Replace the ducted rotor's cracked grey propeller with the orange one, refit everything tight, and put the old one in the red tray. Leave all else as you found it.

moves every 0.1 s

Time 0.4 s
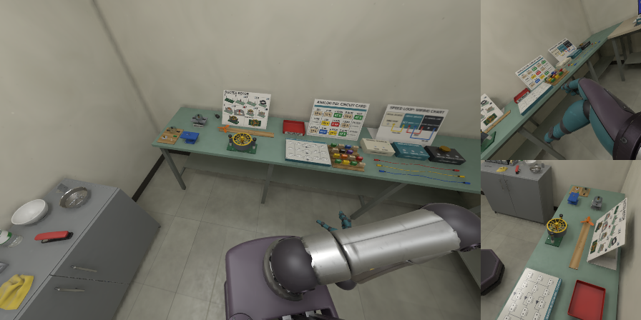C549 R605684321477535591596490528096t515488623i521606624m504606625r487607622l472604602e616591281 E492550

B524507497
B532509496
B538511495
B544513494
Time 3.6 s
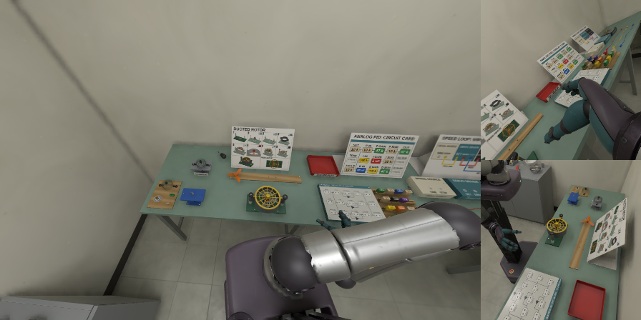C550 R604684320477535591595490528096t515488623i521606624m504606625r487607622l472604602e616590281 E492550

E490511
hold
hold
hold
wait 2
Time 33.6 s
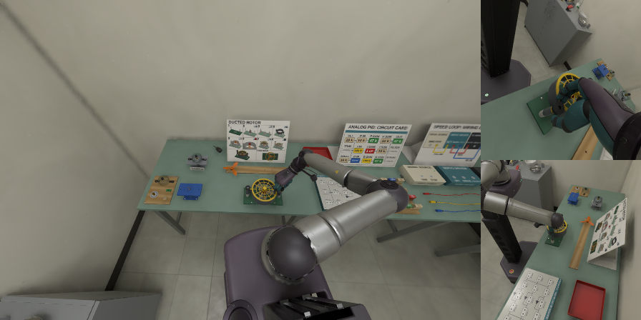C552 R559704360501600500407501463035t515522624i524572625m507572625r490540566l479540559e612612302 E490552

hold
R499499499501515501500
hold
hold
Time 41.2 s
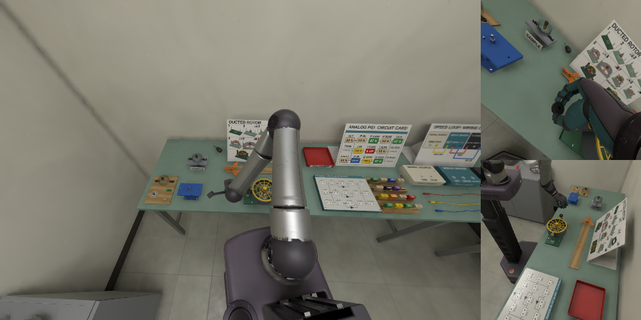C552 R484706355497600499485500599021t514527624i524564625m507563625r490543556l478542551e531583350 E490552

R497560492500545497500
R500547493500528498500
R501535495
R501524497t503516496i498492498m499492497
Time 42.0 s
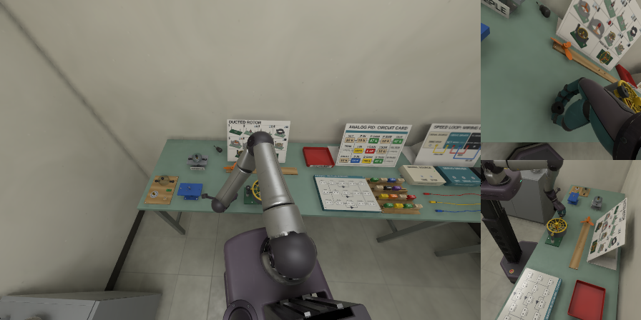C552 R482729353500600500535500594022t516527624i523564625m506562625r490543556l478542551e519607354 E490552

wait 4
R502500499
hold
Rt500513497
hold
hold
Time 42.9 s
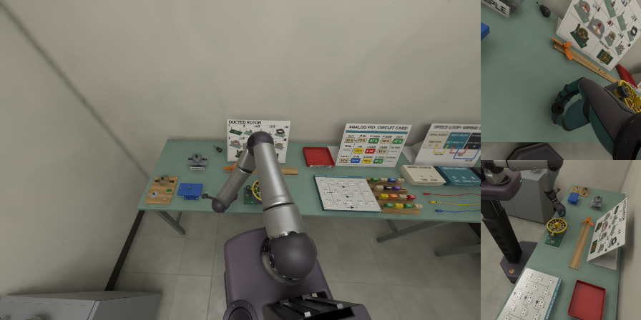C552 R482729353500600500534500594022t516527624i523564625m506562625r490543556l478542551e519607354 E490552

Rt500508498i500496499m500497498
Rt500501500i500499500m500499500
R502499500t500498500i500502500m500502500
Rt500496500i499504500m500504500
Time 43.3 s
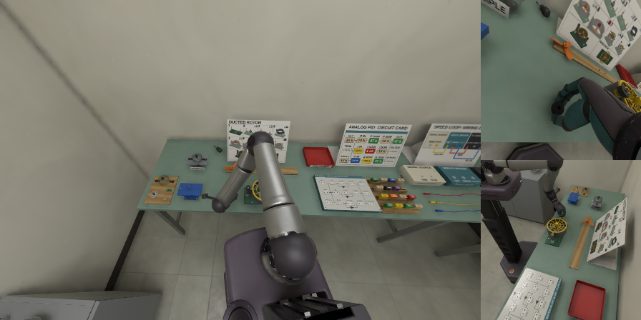C552 R482729353500600500534500594026t515524625i524566625m506564625r490543556l478542551e519607354 E490552

R501497499t500493500i500508500m500510500r500499502l500499501
R501496499500502500500t500491500i500510500m500513500r500497503
R501493499500512500500t500495500m500509500r500498506l500499504
R501491500501526500500l501499503
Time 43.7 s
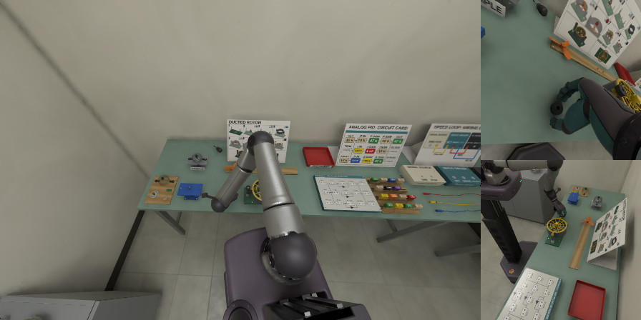C552 R482728353500600500540500592045t515517625i523576625m506577625r490540561l478540553e519606354 E490552

R501486500501545500500r500500503l501499506e501510501
R501481499500561500500r500500502e503514501
R501473499500572500500r500500502l501500504e509513502
R501466498499577500500r500500502l500500502e513509502
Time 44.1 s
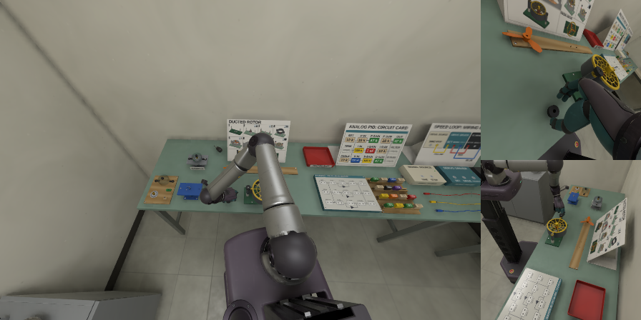C552 R483722354499600501586500551045t515517624i523576625m506577625r490540564l479539559e520609354 E490552

R501460498499579500500r500500502e521507503
R502457498499579500500r500500502
R504454499499580500500
R507454500499580500500
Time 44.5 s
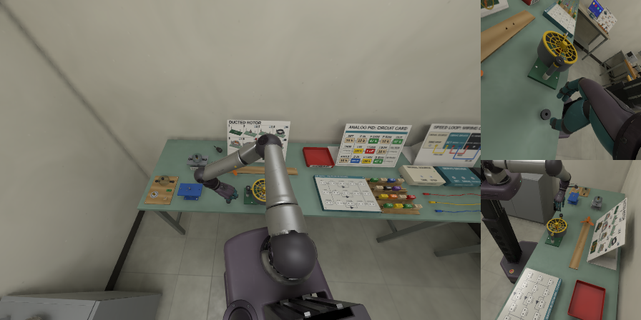C552 R483712354500600501598500479045t515517624i523576625m506577625r490540566l478539559e528611355 E490552

R512455503499580500500
R518458505499580500500
R527467508499580501500
R535477510499581501500e586494482
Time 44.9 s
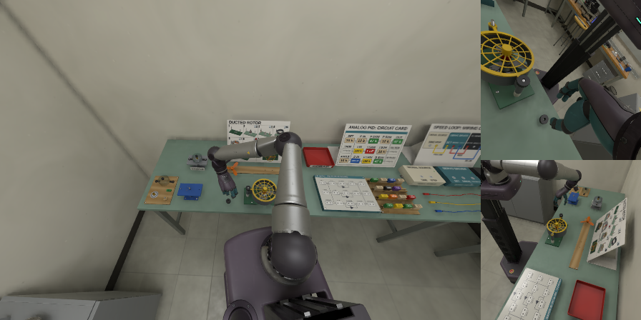C552 R487699355500600501549501413045t515517624i523576625m506577625r490540566l478539559e545608354 E490552

R540487512500581501500e593498473
R542493512499581500500e592498465
R540497512500581500500
R537499511500581501500
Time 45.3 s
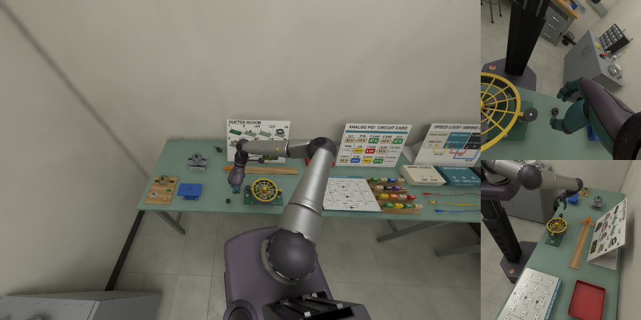C552 R499695358501600501466501406045t515517624i523576625m506577625r490540566l478539559e572606345 E490552

R533500509500581501500
R529501508500579501500
R523502506500569501500
R519503504500555501500
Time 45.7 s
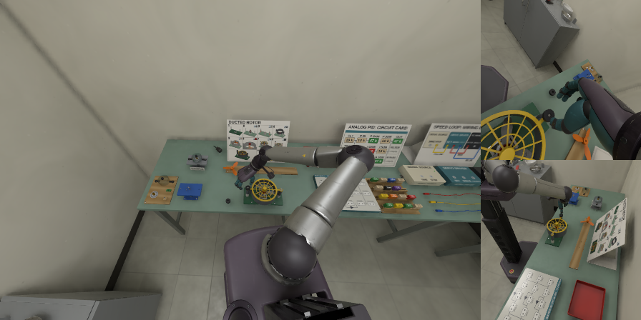C552 R508696362501600500405501469045t515517624i523576625m506577625r490540566l478539559e592600330 E490552

R513503503500536501500
R508503501
R505503500
R502503500
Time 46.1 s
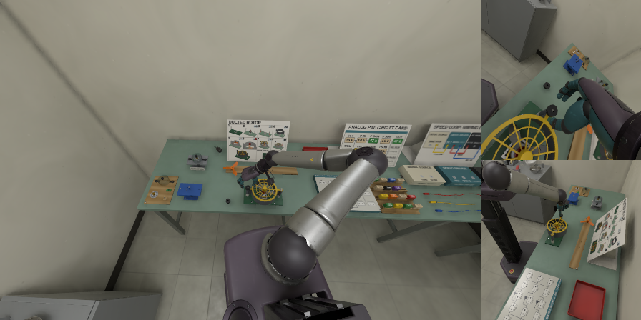C552 R511697362500600500400500491045t515517624i523576625m506577625r490540566l478539559e596596324 E490552

R501502499
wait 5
R499499499
hold
hold
R499506499t500505500i500495500m500495500
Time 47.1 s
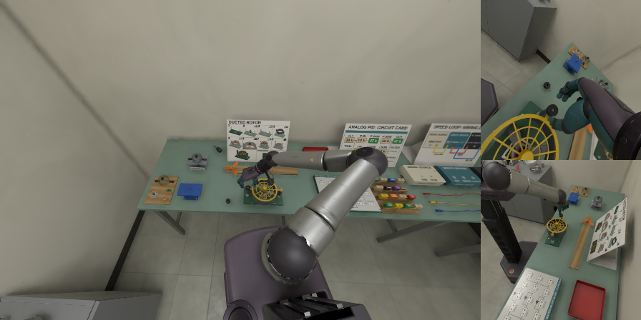C552 R511697362500600500400500492045t515517624i523576625m506577625r490540566l478539559e597597324 E490552

R499513499
R499518498t500505500i500495500m500495500
R500518499t500505500i500495500m500495500
R499514499i500496500m500495500
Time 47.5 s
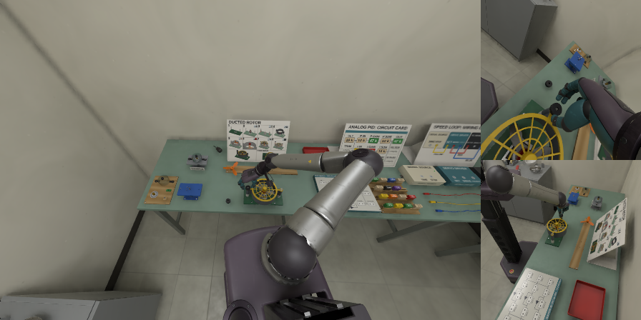C552 R511703362500600500400500492031t516524625i523569625m506569625r490540566l478539559e596600326 E490552

R500509499t499504500i500495500m500495500
Rt500505500i500495500m500495500
Rt500500499i500495500m500495500
Rt500499500i500495500m500495500
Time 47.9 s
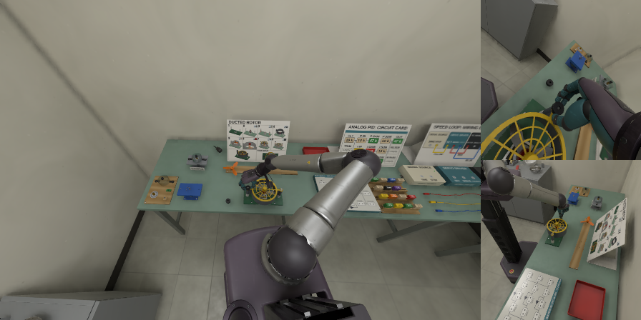C552 R511704362500600500400500492025t515525624i524564626m506564626r490540566l478539559e596601326 E490552

Rt500506499i500498499m500498499
Rt502517496i499495498m500495497r500501498l501500498
Rt503525493i499491497m500492496r500500497
Rt503526492i498489497m499490496r500500497l501500497
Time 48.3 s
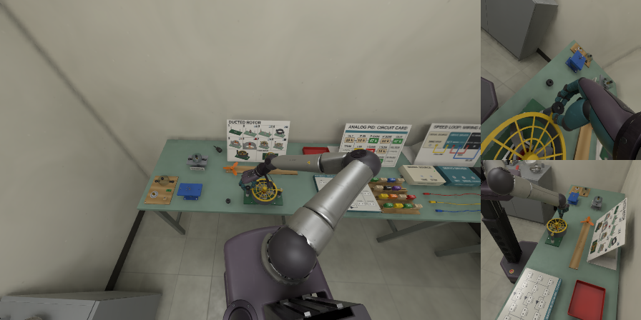C552 R511704362500600500400500492021t515528624i524564625m506563625r490540564l479539558e596601326 E490552

R499500498500498500500i498488496m499489495r500500497
R499500498500489500500r500500497l500500498
R499500499501475500500r500500497l500500498
R499500499501456500500m500490496r500500497l500501498
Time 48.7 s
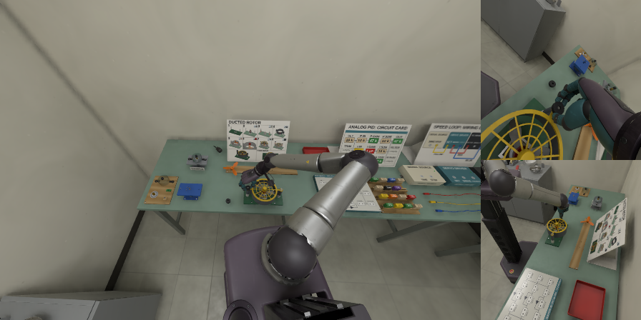C552 R511704362500600500402500482021t515528624i523564625m506563624r490540561l479539555e596603327 E490552

R499500499500439500500
R499500499500428500500r500501497l500501498
R499500499499423500500
R500499499499420500500
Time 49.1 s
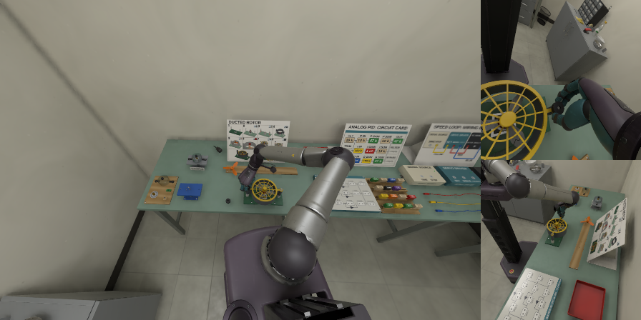C552 R511704362500600501443501418021t516528624i523564625m506562624r491541557l479541552e586610337 E490552

R500499499499420499500r499501499l500501498
R500499499500419499500
R499499499500419499500
R499499499500419499500r500502499
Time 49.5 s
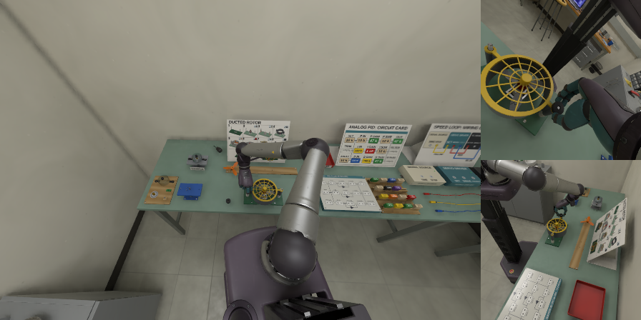C552 R511704362499600501525501403021t516528624i523564625m506562624r490542556l478542551e568609347 E490552

R499499500500419499500e453487516
R499499500500419499500
R500499500500419499500t500524492i499487496
R499499500500419499500
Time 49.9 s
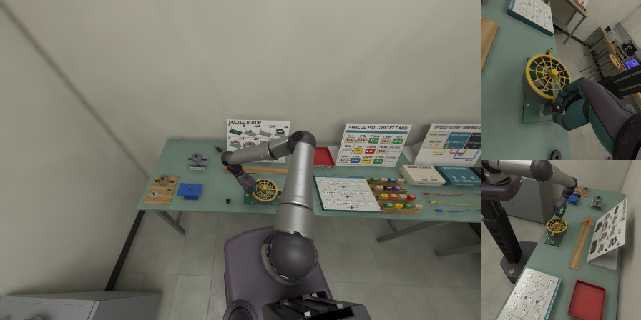C552 R511704362499600500585501447021t516528624i524564625m506563625r490543556l478542551e556604352 E490552

R499500500500419499500e483473500
R499499500501419499500
R499499500501419499500
R499499499501419500500e507467490
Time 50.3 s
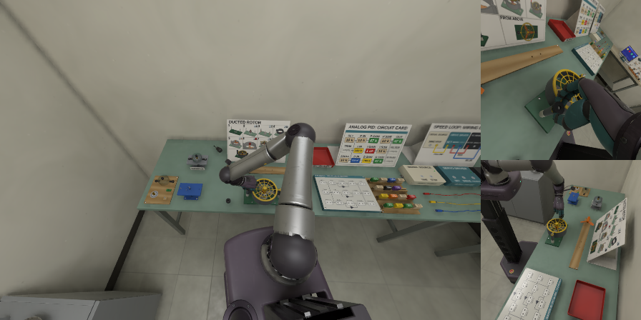C552 R511704363500600500592500540020t513528624i524564625m506564625r490543556l478542551e552595351 E490552

R499499499500419500500
R499499499500420500500e525467483
R499499499500420500500
R499499498500420500500t506524492e539470474
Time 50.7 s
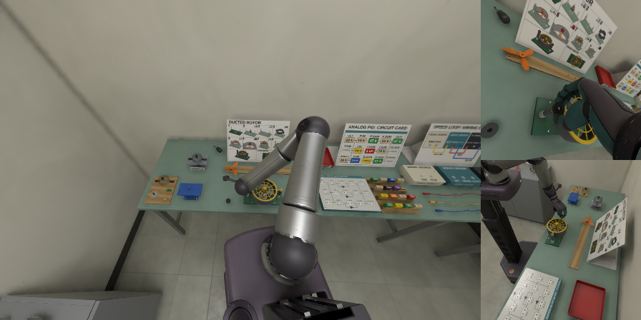C552 R511704363500600500531500595020t512527624i524562625m506563625r490543556l478542551e557585347 E490552

R499499498500419500500
R498499498501419500500
R498499497501419500500e553491467
R499499497500419500500t507526492i498491497m500492497
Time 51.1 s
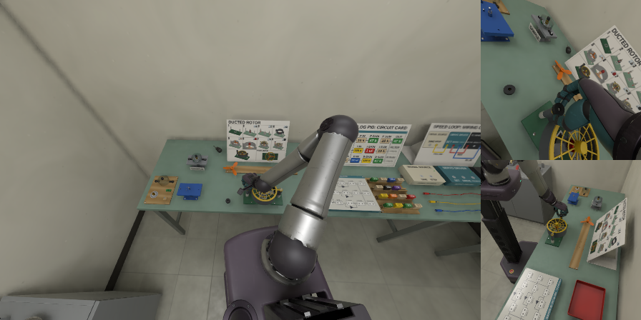C552 R510704363500600500448500585021t512525624i524561625m506561624r490543556l478542551e570577338 E490552

R500499497500419500500
R501499497500419500500
R502500498500419500500e547553486
R502500498500419500500
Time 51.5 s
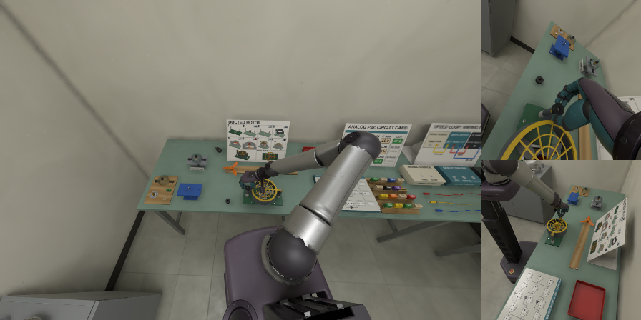C552 R510704362501600500401501515021t515525625i523561625m506561624r490543556l478542551e586585330 E490552

R502499498500420500500
R501499499499420501500
R501499499498420501500t503527490m500494497
R500499499498420500500
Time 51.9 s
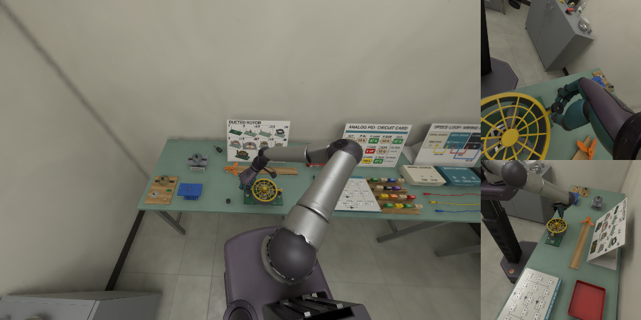C552 R511704362500600502424501435020t517528624i524564625m506562625r490543556l478542551e585599336 E490552

R500499499498420500500t501525491i498488496m500493497
R500499498499420499500
R500499498499424499500e443506529
R499499499499444499500
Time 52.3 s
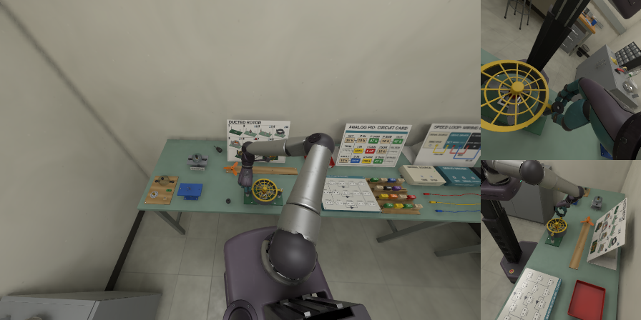C552 R511704362499600501497501400021t517528624i523564625m506562625r490543556l478542551e569602346 E490552

R499499499499467499500
R500499499499485499500t500524492i498486496m500492497
hold
hold
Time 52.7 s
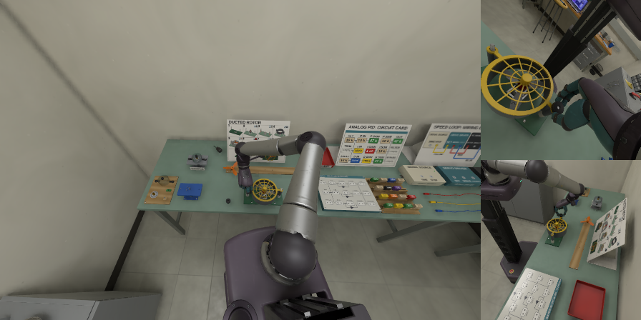C552 R511704362500600500517500401021t516528624i523564626m506562625r490543556l478542551e563602349 E490552

hold
R500500499500501500500t500518495i499490497m500493498
R500500499500503500500t500506499i500496499m500498499
R500500499500512500500t500499500i500501500m500501500
R500500499500525500500t500497500i499503500m500503500
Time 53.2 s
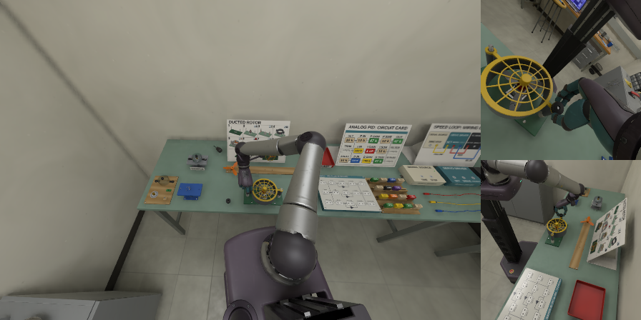C552 R511704362500600500514500401023t516526625i524565626m506563625r490543556l478542551e563603349 E490552

R500500499501544500500t500496500i499505500m500505500
R501499499501560500500t500494500i500507500m500508500r500498504l500499504
R501499499501572501500t499496500i501505500m500506500r500499503l500499503e555497470
R501499499500578501500t499499500i501502500r500498506l501498505
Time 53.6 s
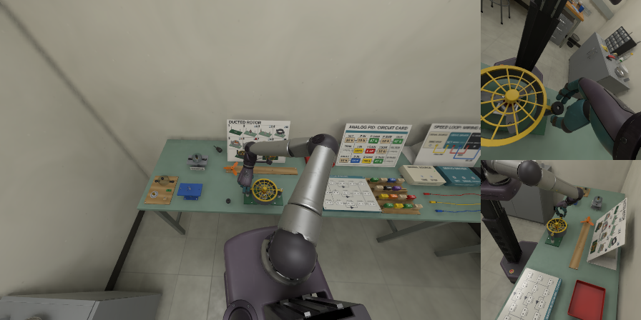C552 R511704362501600501461501408036t516521624i523572626m506571625r490542559l478541553e574602344 E490552

R501499499500580501500t499501500r500499504l500500503
R500498500500581501500r500500504l500500503
R500498500500581501500r500500502l500500502
R500498499500581502500r500500502
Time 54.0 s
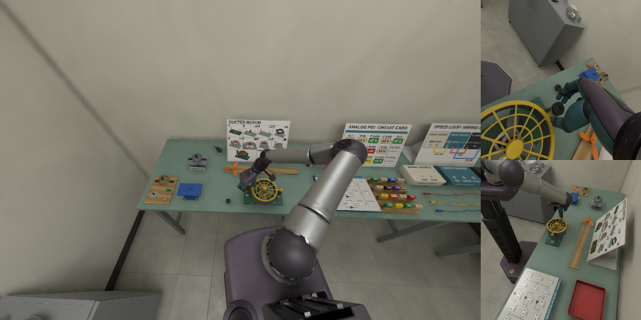C552 R510704362502600500405502468036t515521624i524572626m506572625r490541563l478540557e588596333 E490552

R500498499500581502500r500500502l500500501
R500498498501581502500r500500502l500500501
R500498499501581501500r500499501e448451517
R502498500501582500500r500499501
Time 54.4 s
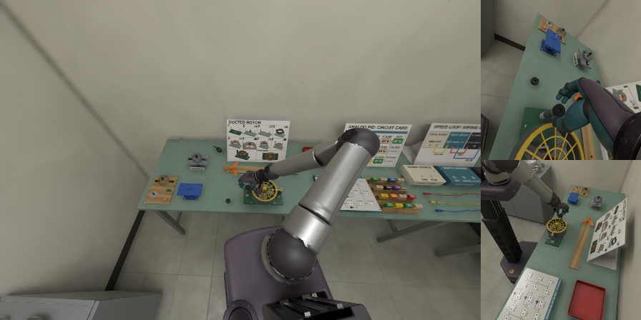C552 R509704362500600499409500542036t515521625i524572626m506572625r490541566l478540558e582581331 E490552

R504499500501582499500e435480531
R506499499501581498500t501502500l501499501e437496532
R507500498501581497500e442509532
R506500496500580497500t500502500e446518530
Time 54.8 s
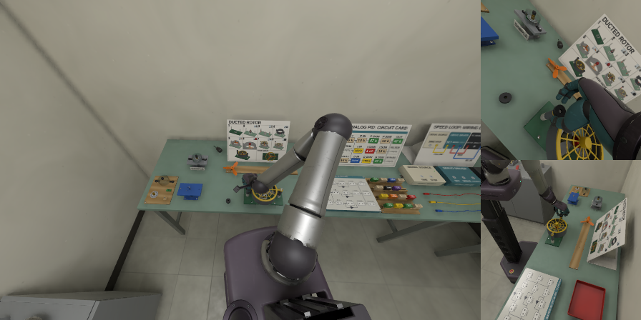C552 R510704363497600500483500599036t515521625i524572626m506572625r490540566l479539559e565577341 E490552

R505500495499580497500e452525527
R503500495499580497500e459529524
R502500495499581498500e468532520
R500499495499581498500e476533517
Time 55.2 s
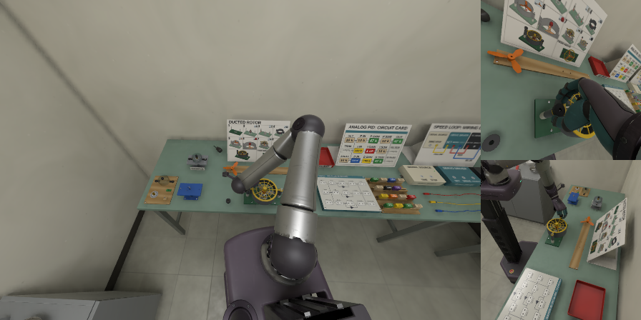C552 R511704363499600501564500577035t515522625i524572626m506572625r490540566l479539560e552585348 E490552

R499499495499581499500e485532513
R499499495499581499500e495531510
R499499496499580500500e502532507
R499499496499580500500
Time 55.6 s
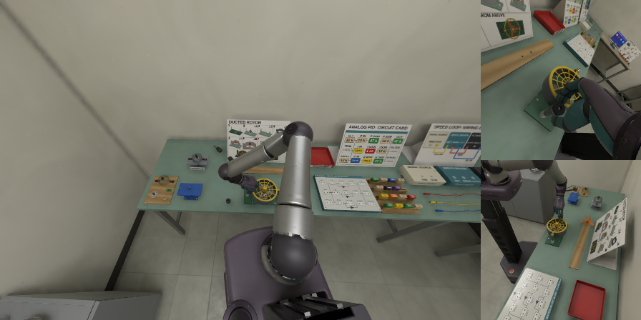C552 R511704363500600501600500502035t515522625i524572626m506572625r490540566l479539560e550595351 E490552

R499499497499581500500
R499499498499581501500
R499499499499581501500
R500499500499581501500
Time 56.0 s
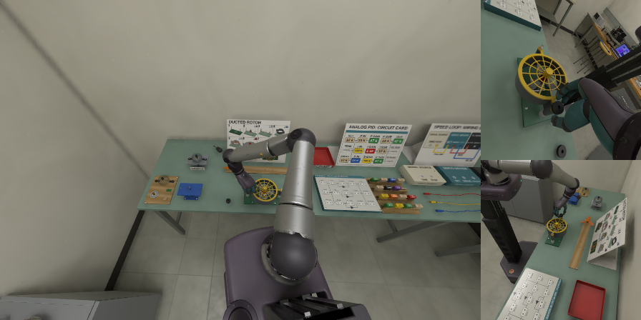C552 R511704362500600501567501426035t515522625i524572626m506572625r490540566l479539560e556602351 E490552

R500499500499581501500e548516485
R500499500499581501500
R500499500500581501500
R500499500500581501500
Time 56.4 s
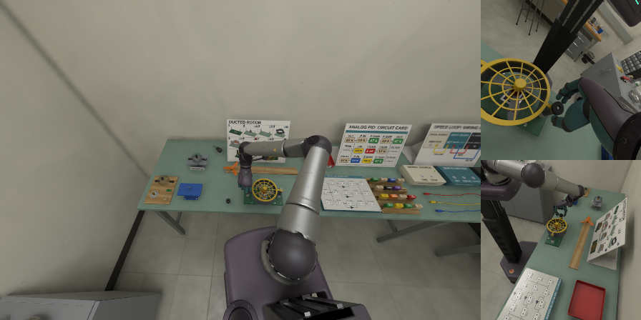C552 R511704362501600501488501401035t515522625i524572626m506572625r490540566l479539560e571606346 E490552

R500499500500581501500
R500499500500581501500
R501499500500581501500
R500498499500577502500
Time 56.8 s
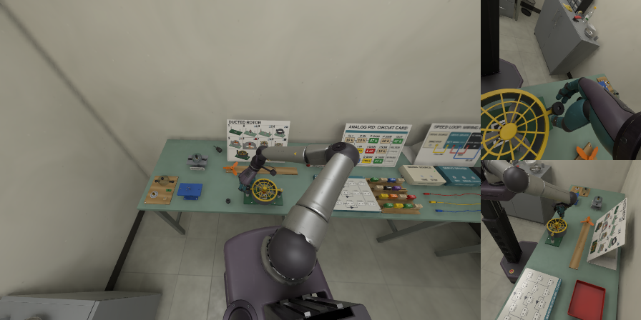C552 R511704362502600500417501444035t515522625i524572626m506572625r490540566l479539560e587602335 E490552

R501498499500557502500
R500498499500534502500
hold
hold
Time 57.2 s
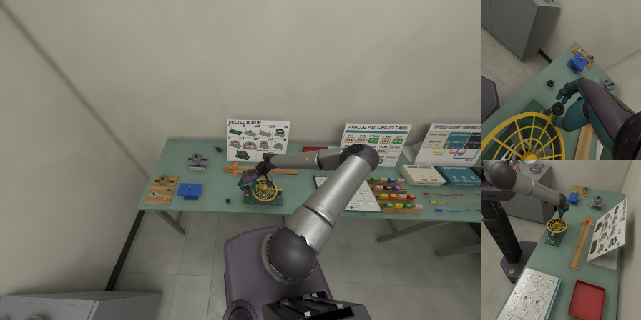C552 R511704362500600499400500490035t515522625i524572626m506572625r490540566l479539560e593597328 E490552

R500499500501502500500
hold
hold
R500500499
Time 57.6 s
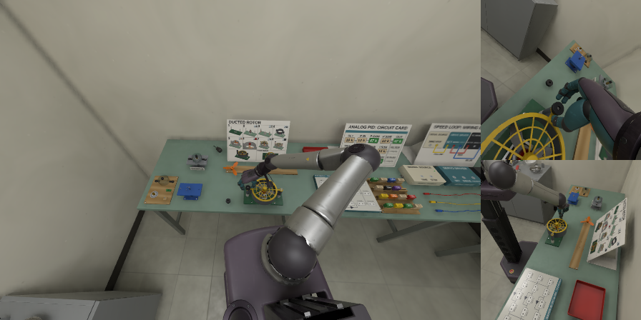C552 R511704362500600500400500492035t515522625i524572626m506572625r490540566l479539560e593596328 E490552

Rt500506500i500494500m501495500
hold
R500500498t500506500i500494500m500495500
R500500498t500500499i500494500m500495500
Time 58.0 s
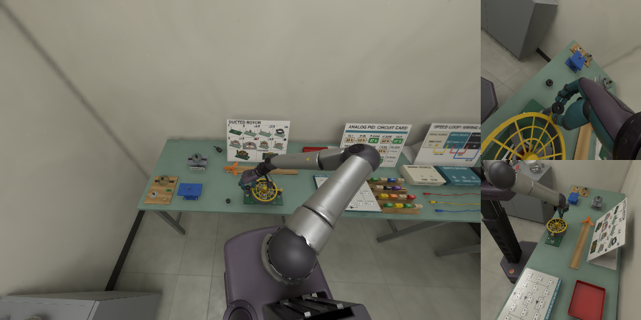C552 R511704362500600500400500492025t515526625i524566626m506566625r490540566l479539560e593596328 E490552

R500500498500498500500i500494499m500495500
R500500499500488500500i500498499m500495500
R500500499500475500500t501509499i499497499m500499499r500500499
R501500499500456500500t502516497i499494498m500497498r500500497l500500498
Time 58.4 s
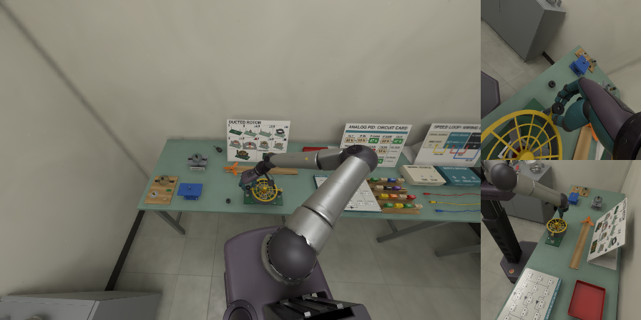C552 R511704362500600500403500477023t515526624i524564626m506564625r490540566l479539559e593598329 E490552

R501500499500440500500t502518496i499492498m500495497l501500497
R500500499500428500500t501514497r500500497
R500500499500422499500t501515496i498491498r500500497l501501497
R500499499499420499500t501516495i498490497m499493497r500500497
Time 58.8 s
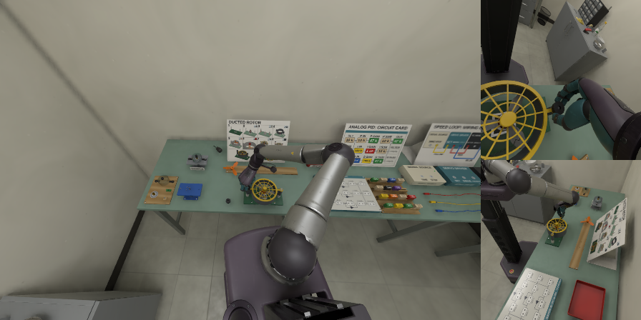C552 R511704362500600501444501417022t515527624i524564626m507564625r490540562l479540555e584606338 E490552

R500499499499420499500t502518495r500500497l500500498
R499499499499420499500r500500497l500500498
R499499499500420499500l500500498
R499499499500419499500
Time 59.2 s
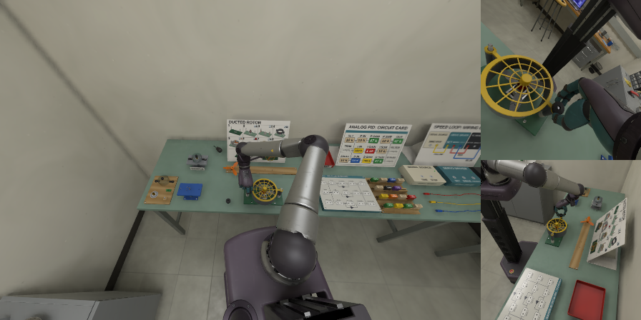C552 R511704362499600501525501403021t515527624i524564626m506563624r491540559l479540553e566606348 E490552

R500499499500419499500t501517495m500494498r500501498l500501498
R500499500500419499500e459484510
R499499500500419499500
R499499500500419499500t500517495r499501499l500501499
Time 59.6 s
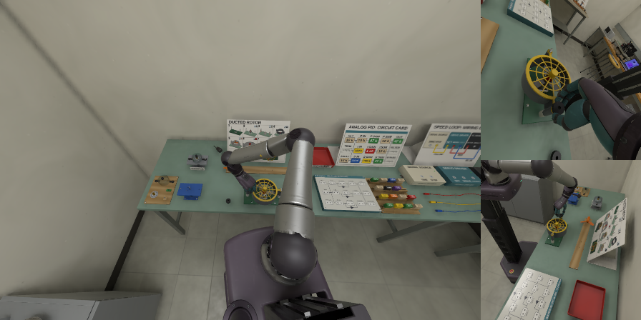C552 R511704362499600500590500456021t515528624i524564626m506563625r491541557l479541551e554601352 E490552

R499499499501419499500
R499499499501419499500e490472496
R499499499500419500500r500502499
R499499499500420500500
